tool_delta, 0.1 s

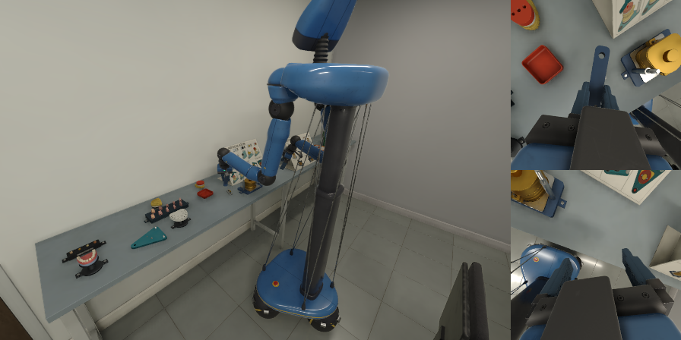R 217 603 1450, -31 91 29, 18 -24 95, 94. L -192 633 1245, -2 94 35, 100 -1 8, 25. Base. Camera 1622, 1 41 91, 100 -1 0

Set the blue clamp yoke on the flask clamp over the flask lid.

R500500500 L524528497493499517490 B500500500
